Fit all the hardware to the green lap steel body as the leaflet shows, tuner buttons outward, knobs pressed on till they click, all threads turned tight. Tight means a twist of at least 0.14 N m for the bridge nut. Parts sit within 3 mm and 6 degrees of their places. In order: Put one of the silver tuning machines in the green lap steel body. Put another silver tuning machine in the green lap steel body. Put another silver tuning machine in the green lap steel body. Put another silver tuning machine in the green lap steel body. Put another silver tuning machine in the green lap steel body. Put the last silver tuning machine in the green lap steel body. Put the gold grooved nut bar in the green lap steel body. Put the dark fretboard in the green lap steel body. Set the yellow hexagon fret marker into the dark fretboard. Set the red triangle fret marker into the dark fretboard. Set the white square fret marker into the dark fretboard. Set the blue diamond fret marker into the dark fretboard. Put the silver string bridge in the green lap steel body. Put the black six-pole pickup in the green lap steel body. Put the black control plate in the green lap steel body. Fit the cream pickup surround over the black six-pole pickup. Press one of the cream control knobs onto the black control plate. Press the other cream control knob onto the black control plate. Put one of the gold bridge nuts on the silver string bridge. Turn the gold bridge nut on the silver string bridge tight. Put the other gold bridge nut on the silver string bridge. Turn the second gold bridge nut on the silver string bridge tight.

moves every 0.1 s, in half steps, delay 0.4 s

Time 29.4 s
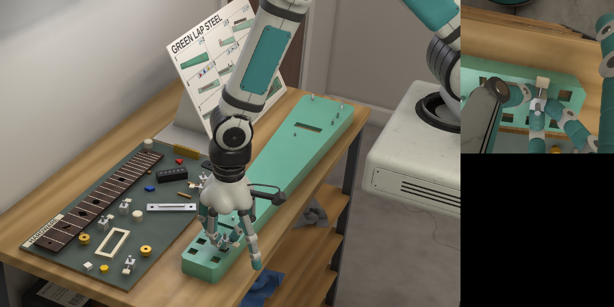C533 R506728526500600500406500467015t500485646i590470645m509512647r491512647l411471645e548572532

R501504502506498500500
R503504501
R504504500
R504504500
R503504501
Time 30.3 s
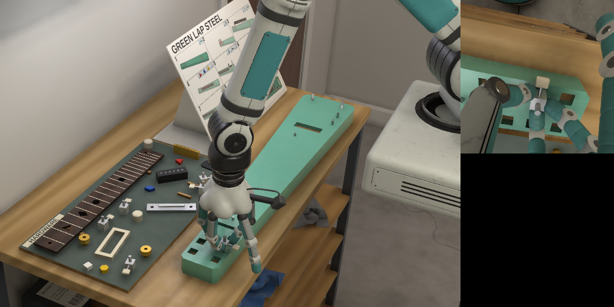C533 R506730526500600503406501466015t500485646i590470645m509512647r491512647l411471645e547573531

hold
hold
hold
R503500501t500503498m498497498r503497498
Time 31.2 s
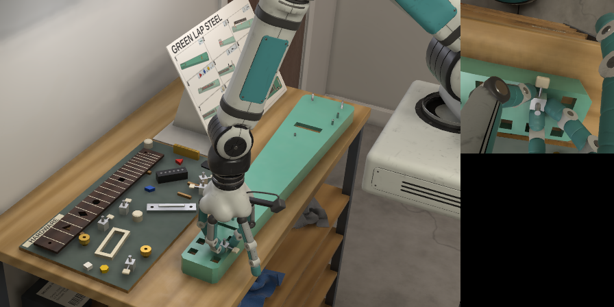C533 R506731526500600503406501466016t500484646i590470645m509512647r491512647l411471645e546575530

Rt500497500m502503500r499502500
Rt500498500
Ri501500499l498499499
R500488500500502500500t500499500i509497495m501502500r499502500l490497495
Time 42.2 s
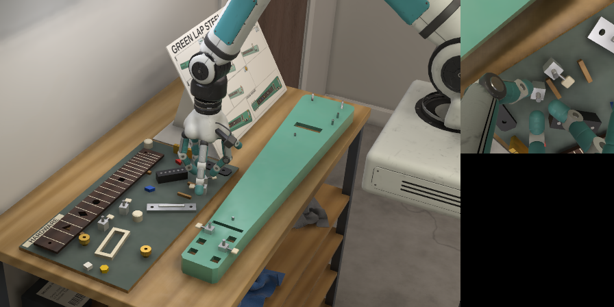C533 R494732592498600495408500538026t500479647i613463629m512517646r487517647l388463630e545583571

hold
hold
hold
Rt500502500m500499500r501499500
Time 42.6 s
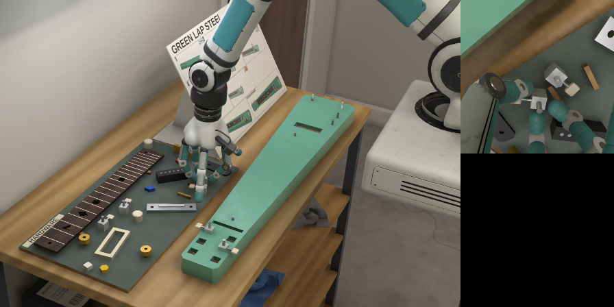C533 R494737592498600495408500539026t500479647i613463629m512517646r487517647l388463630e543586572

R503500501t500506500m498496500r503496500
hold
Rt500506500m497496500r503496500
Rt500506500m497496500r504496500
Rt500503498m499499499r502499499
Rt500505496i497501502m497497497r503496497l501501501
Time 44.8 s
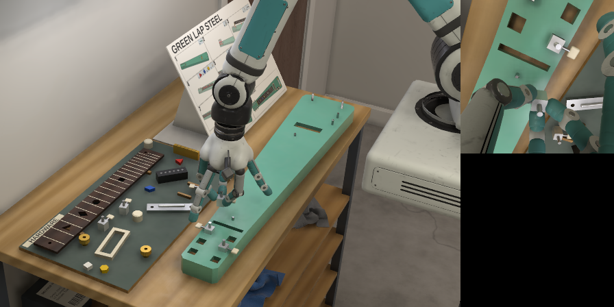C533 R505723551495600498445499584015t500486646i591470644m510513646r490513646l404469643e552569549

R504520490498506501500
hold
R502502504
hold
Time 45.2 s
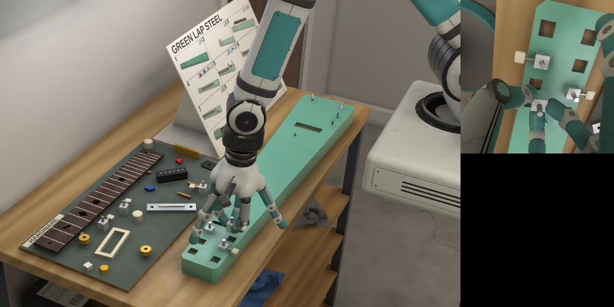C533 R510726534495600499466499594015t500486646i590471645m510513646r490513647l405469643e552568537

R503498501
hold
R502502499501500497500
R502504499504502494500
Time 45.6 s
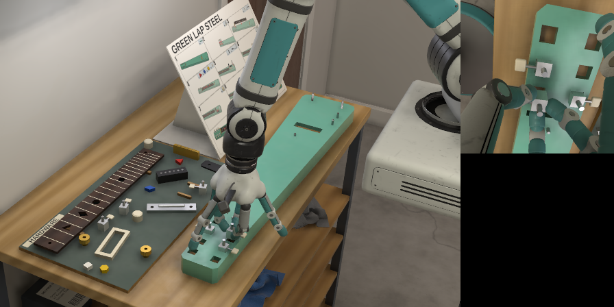C533 R510728534495600498468500595015t500486646i590471645m510513646r490513647l405469643e550570537

R502504499
R503504501
R504504500
R503502501
R503502501
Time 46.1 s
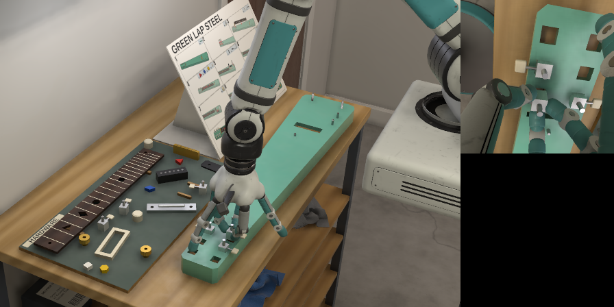C533 R510729533497600500468499595015t500486646i590471645m510513646r490513647l405469643e549571536

R503504501
R503504501
hold
R503500501
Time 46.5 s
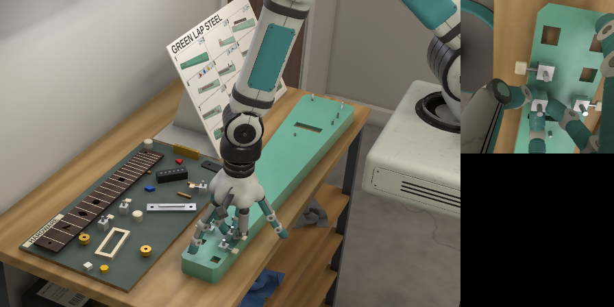C533 R510730533497600500468499595015t500486646i590471645m510513646r491513647l405469643e548572536

hold
hold
hold
R503500501t500503498m498497498r502497498l498499499
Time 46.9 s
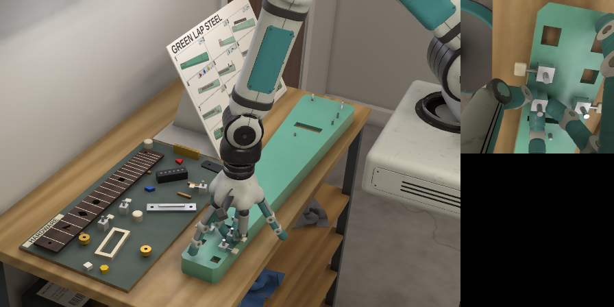C533 R510731533497600500468499595015t500486646i590471645m510513646r491513647l405469643e547573536

Rt500499500m500499500r500499500l499500500
Rm500501500r500501500
Rm500501500r500501500
Rt500500499m500501500r499501500
Rt500499500i501500499m501501500r499502500l498499499
Rt500496500i504499498m502503500r498503500l496498497
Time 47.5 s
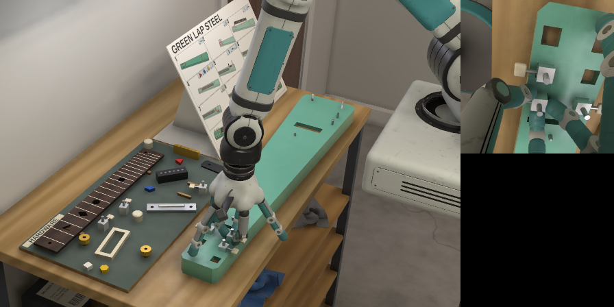C533 R510732533497600500468499595016t500485647i590471645m510513646r490513647l404469643e547573536

Rm501502500
Ri509497495r499501500l492498495
R501490502t500498500i512496492m500501500r499501500l489497492
R497470503500496500500i511496493r500501500
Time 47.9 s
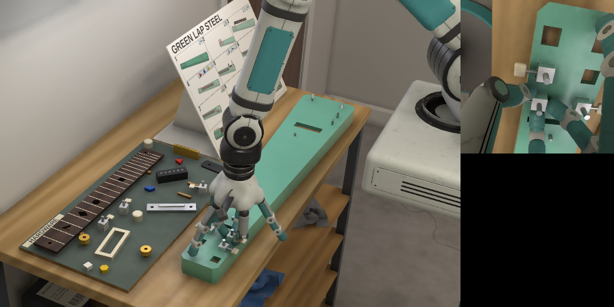C533 R510731533497600500468499595019t500484646i590471645m511515647r489514647l405470643e547573536

R485456511500484500500i510497493l493497494
R462456522501462502500i508498494l495498495
R438468534501444502500i506498495l496498496
R425484540502432499500l497499497
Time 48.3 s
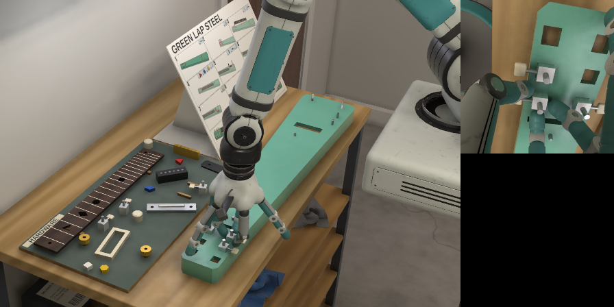C533 R510731533497600500468499595025t500480646i599468640m512516646r488516647l397467638e547573536

R421494544502428499500i502499498l498499498
R419498544502424499500
R419498544502424499500i501500499l499500499
R419498544502424499500
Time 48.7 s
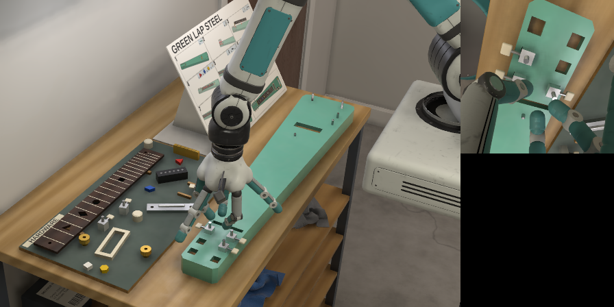C533 R504723537497600500451498587026t500479646i609465632m512517646r488517647l391464632e550569539

R421498544503424501500i501500499
R421498544501424502500i502499498
R421498544500426500500
R419498544502426499500
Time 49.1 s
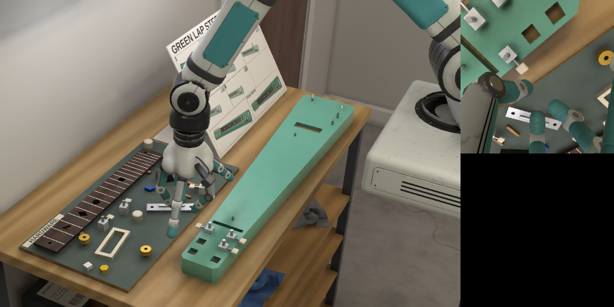C533 R486722546498600499413499549026t500479646i612464630m512517646r488517647l388463630e544576544

R425506540502432499500i501500499
R444524532503446501500
R465534521501464502500
R486530508501482502500
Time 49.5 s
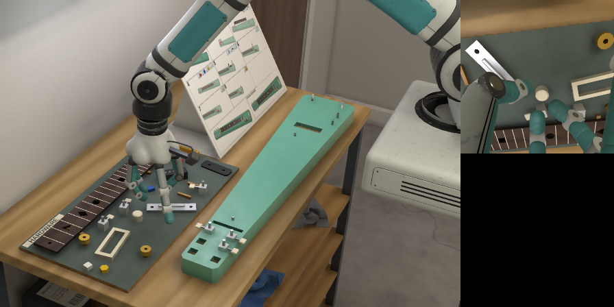C533 R466722556499600499401499488026t500479646i612463630m512517646r488517647l388464629e537586549

R499518503i502499498
R503508501
hold
hold
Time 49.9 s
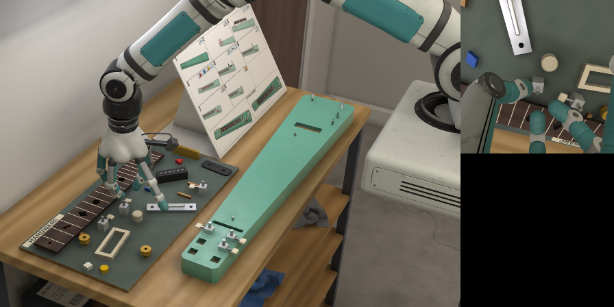C533 R453727563500600500413500450026t500479646i611464631m512517646r488517647l388464629e530598552

hold
R504506498
R504518498500498500500
R504528498
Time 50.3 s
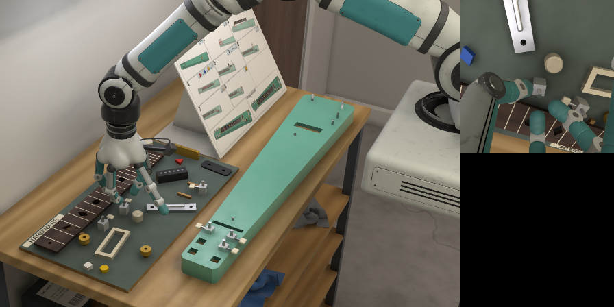C533 R453730563500600500415500448026t500479646i613463629m512517646r488517647l388464629e529600552

R503530501
R503520501
R503508501
hold
hold
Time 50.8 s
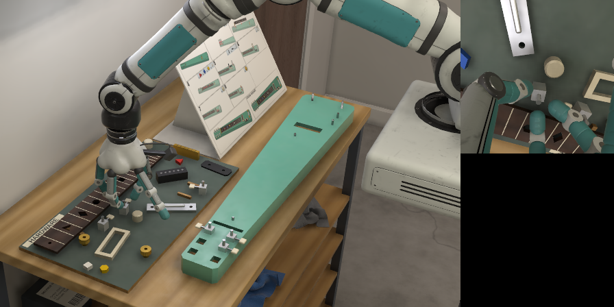C533 R453733563500600500415500447026t500479646i613463629m512517646r488517647l388464629e528602552

R503500501t500501500m499499500r501498500
Rt500505500m497496500r503496500
Rr503496500
R502498499t500505500m497496500r503495500
Rt500505500m497496500r503495500
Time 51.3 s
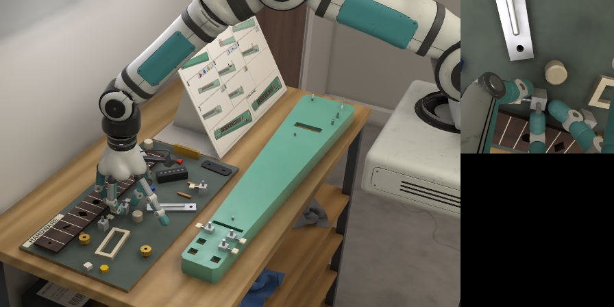C533 R453737563500600500415500447026t500479646i613463629m512517646r488517647l388464629e527604552

Rt500501499i499500500m499499499r501498499
Rt500504497i498501502m498497497r503497497l502501502
R503496501t500508495i495502504m496494496r505494495l505502505
R503478501i494502505m496495497l506502505
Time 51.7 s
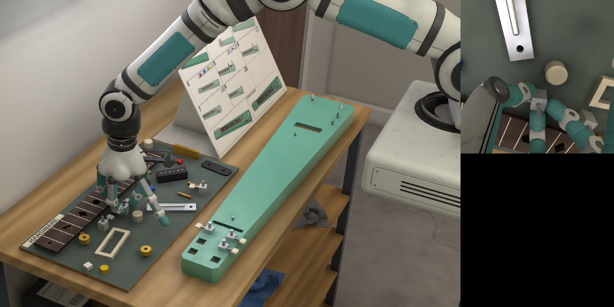C533 R453737563500600500415500447018t500484647i613463629m510514647r490513647l388464629e527605552

R508460499500496500500i494502505m496495497l506502505
R524448486500482500500i496501503l506502505
R542450472500464500500i498501502l506502505
R559466458500446500500l506502504
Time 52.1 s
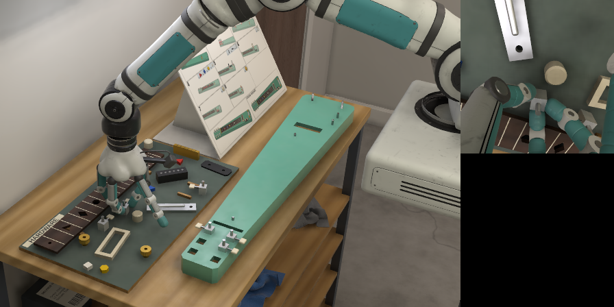C533 R453737563500600500415500447015t500484646i609465633m509513646r491512647l389464631e527605552

R571488451500436500500i499500500l506502504
R574498448499432498500l506502504
R574498448499432498500i498501501l506502504
R574498448500432500500i495502503
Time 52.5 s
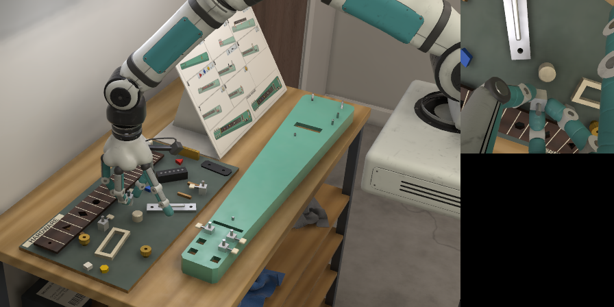C533 R457728560500600500423500436015t500485646i601467640m509513646r491512647l396467637e531595550

R575498447500432500500
R575498447500432500500i495502503l501500500
R572498449499434498500
R562498457499444498500
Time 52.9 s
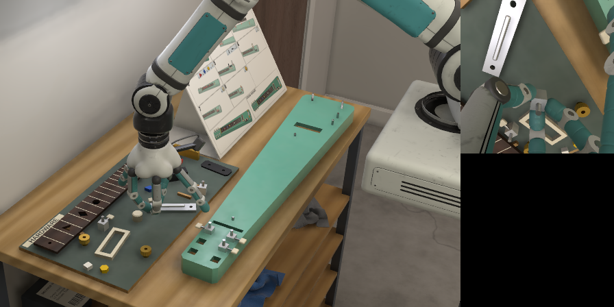C533 R472726549500600500462500407015t500485646i599468640m509513646r491512647l404469642e537585545

R549498467500456500500i498500501l502501501
R531504481500472500500
R516508491497488499500
R506506498497496499500l502500501
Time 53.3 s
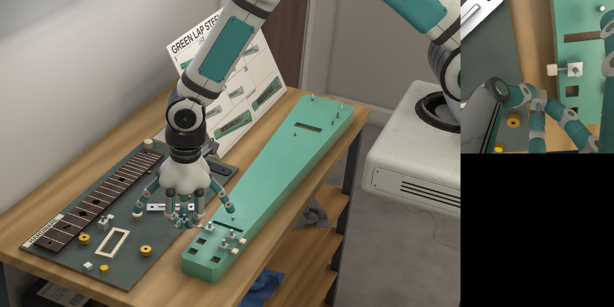C533 R485727539499600500506500400015t500485646i594470643m509513646r491512647l407470644e542578538

hold
R503498501
hold
hold
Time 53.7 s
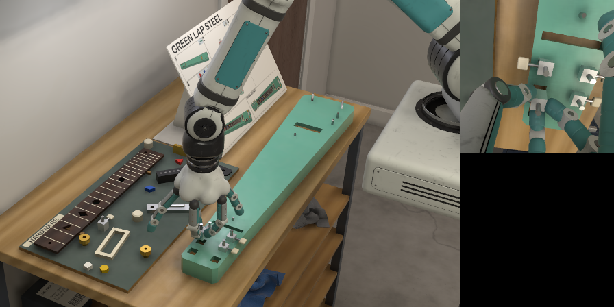C533 R494727532500600500534500406015t500485646i592470644m509513646r491512647l408471644e544576536

hold
R503500501
R502504499501500502500
R502506499
hold
R503502501
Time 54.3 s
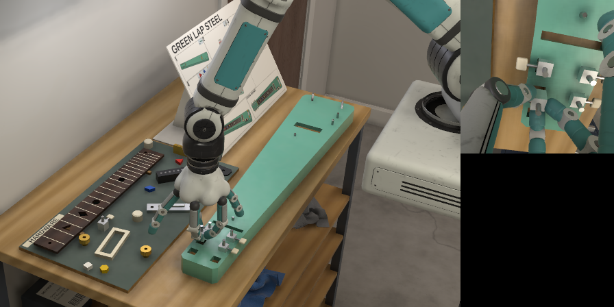C533 R494728532500600499534499406015t500485646i592470644m509513646r491512647l410470645e544576536

R503504501
R503504501
R503502501
R503502501
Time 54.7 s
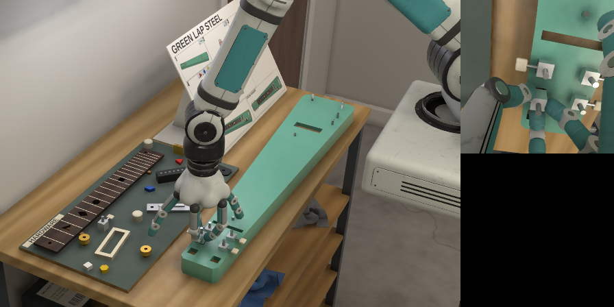C533 R494729532500600500534500406015t500485646i592470644m509513646r491512647l410470645e543577536

R503504501
hold
hold
R502498499
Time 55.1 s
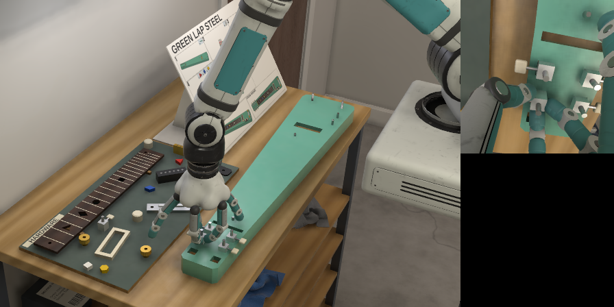C533 R494730532500600500534500406015t500485646i592470644m509513646r491512647l410470645e543578535

hold
R503498501
Rt500504498m498498498r503498498
R503500501t500501500m500499500r500499500
Rt500499500m500501500r499500500
Rm500501500r499500500
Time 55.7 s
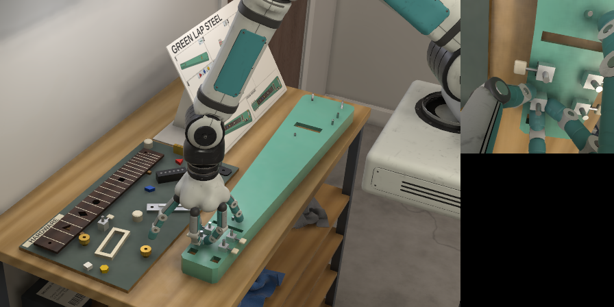C533 R494731532500600500534500406015t500485646i592470644m509513646r491512647l410470645e542578535

Rt500499500m500501500r499501500
Rt500499500m501501500r499502500
Rt500497500m502502500r498503500
Rt500497499
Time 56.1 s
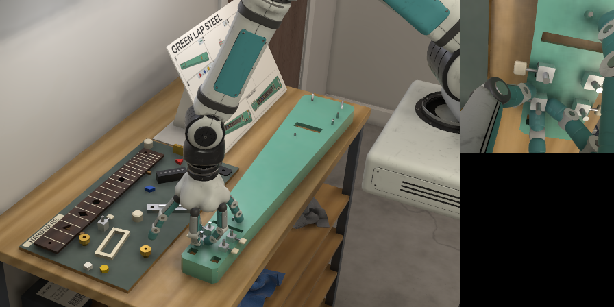C533 R494732532500600500534500406017t500484647i592470644m510513647r491513647l410470645e542578535

Rt500499500m501501500r499501500
R503488503t500499500i508498495m501501500r499502500l492497495
R502470506
R501458523502496499500i512496492l487496492
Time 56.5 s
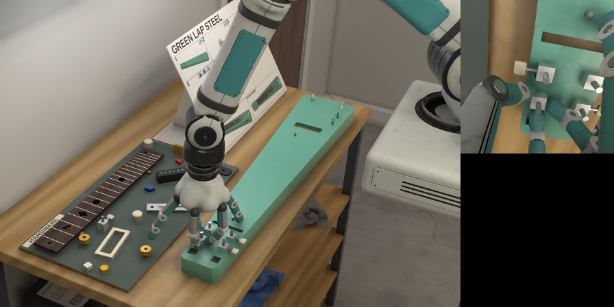C533 R494732532500600500534500406021t500482647i592470644m511515647r489514647l410470645e542578535

R502456551502492499500i512496492m500501500l488496492
R501466582501488497500i511496492l489497491
R502482603501484497500i507498494l492498493
R502494614501482497500i504499496l494498495
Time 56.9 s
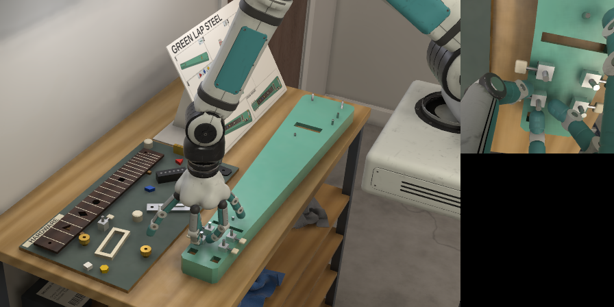C533 R494729532499600500534500406025t500480646i597469641m512516647r488516647l404469642e543576536

R503498616503482497500i503499497
R501500617503482497500
R501500617503482497500
R501508601503486497500i504499496
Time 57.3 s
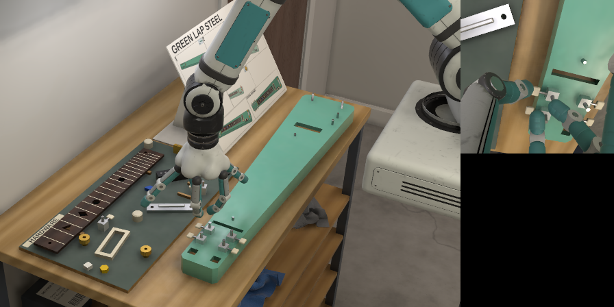C533 R494722548501600501542500409026t500480646i610464632m512517647r488517647l391465632e547573544

R502526573502490499500
R502536540502494499500
R502530516
R502518504
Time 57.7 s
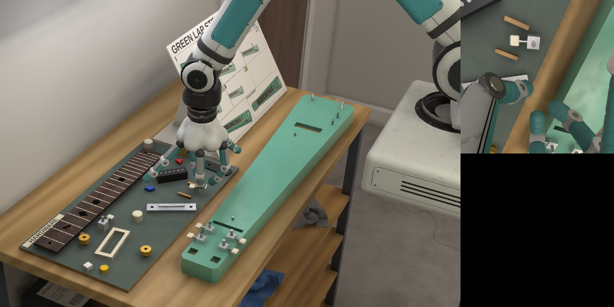C533 R494722573503600502554500416026t500480646i610464632m512517647r488517647l387463629e547575557

hold
hold
hold
R504508500500498500500
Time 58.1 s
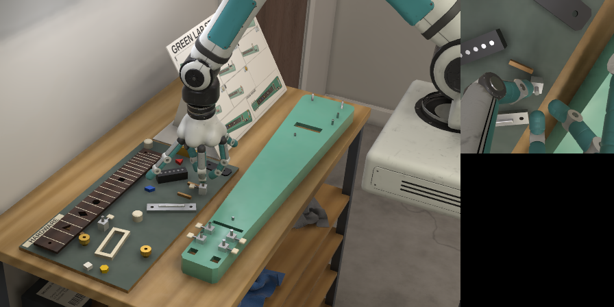C533 R494729584505600503558499419026t500480646i610464631m512517647r488517647l388463629e544581563

R502520499500496500500
R502528499
R503530501
R503522501
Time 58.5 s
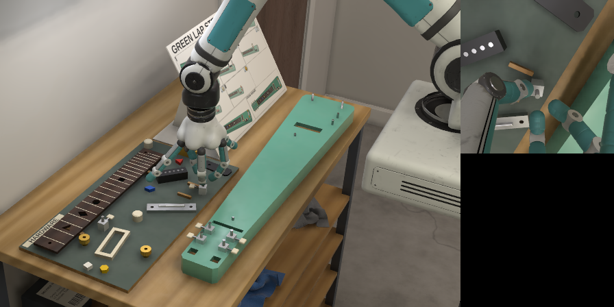C533 R494730584504600503558500419026t500480646i610464631m512517647r488517647l388463629e543581563

R501508502
R503500501
hold
hold
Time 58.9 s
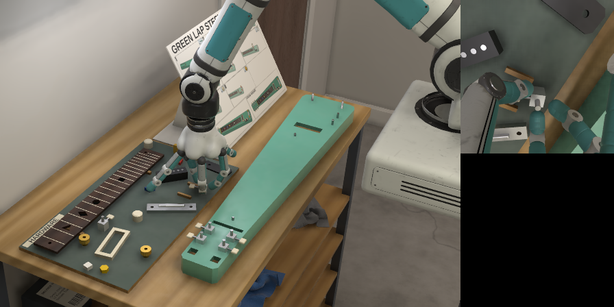C533 R494736584505600503560500420026t500480646i610464631m512517647r488517647l388463629e541585564

hold
R502500499t500503500i502499498m498497500r502497500
Rt500505500m497496500r503496500
R503500501m497496500r503496500
Rt500505500m497496500r503495500
Rt500501500m498497500r504495500
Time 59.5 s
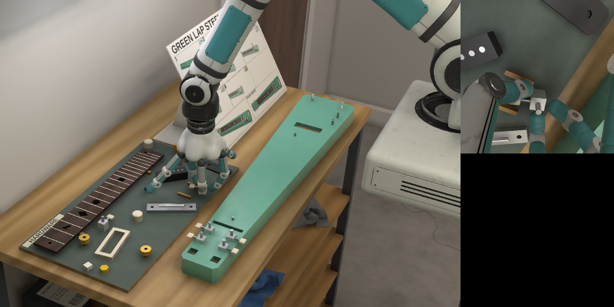C533 R494737584504600503560500420026t500480646i610464631m512517647r488517647l388463629e540586564

Rt500502498m498497498r502497498
Rt500506496i499500501m497495496r504495495l502501502
R503496501t500507496i495501504m496496496l506502506
R502478499i493502506l507503506
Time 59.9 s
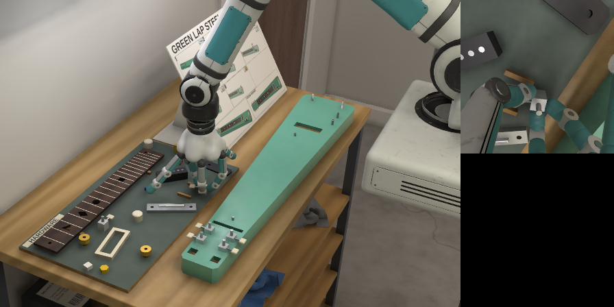C533 R494737584504600503560500420017t500484647i611464631m509513647r490513648l388463629e540586564

R502458495i493502505r503496498l508503506
R502438478500502500500i494502505l506502504
R499428457500506500500i495502504
R498430427500512500500i495502504r504496497l499500499
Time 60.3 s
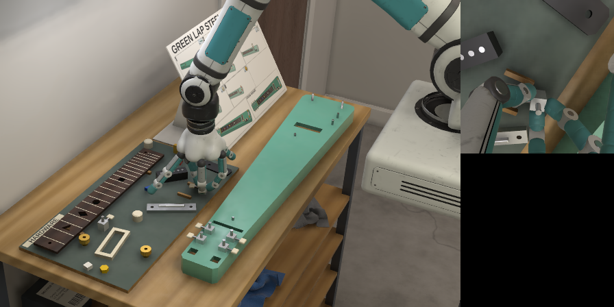C533 R494737584504600503560500420015t500484646i608465634m509512646r491512646l392465633e540586564

R497444404500514500500t500507496i498501501m497495497r505495496
R496466391498516501500l497499498
R496486385498518501500t500507497
R497496384499518498500m496495497r504495497
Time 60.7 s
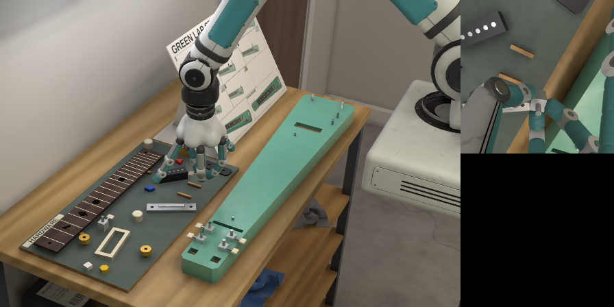C533 R493723577504600503557500418015t500485646i601467639m509513646r490512647l403469642e545578560

R495498383499518498500
R495504383498518501500
R496514391498516501500
R499532418498512501500
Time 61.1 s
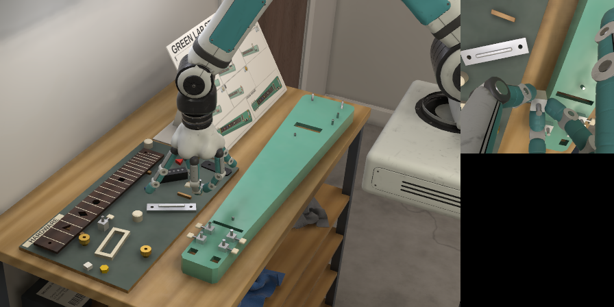C533 R492718553504600503546501411015t500485646i595469643m509512646r491512646l403469642e548572547

R501546450498508501500
R502540478
R502528495
R503512501
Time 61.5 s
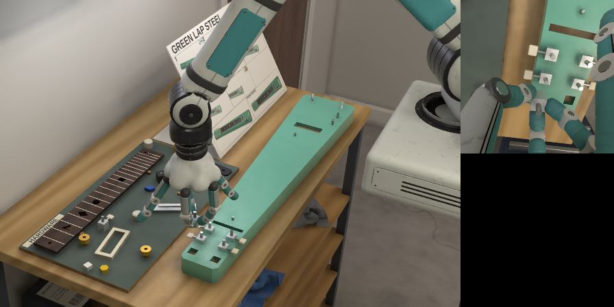C533 R491720529505600503535501406015t500485646i595469643m509512646r491513646l403469642e547573535

hold
hold
R503498501
R502502499503498501500
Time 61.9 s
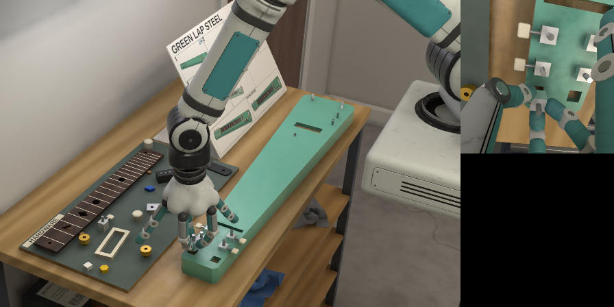C533 R490728524505600502533500406015t500485646i595469643m509512646r491513646l403469642e542579531

R502506499504498505500
R502506499504498505500
R503502501
R503502501
R503502501
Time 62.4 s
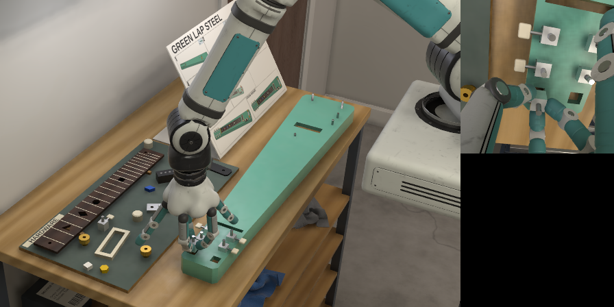C533 R490729524504600503534501406015t500485646i595469643m509512646r491513646l403469642e542579530

R503504501
Rt500507496m496496497
R503502501
hold
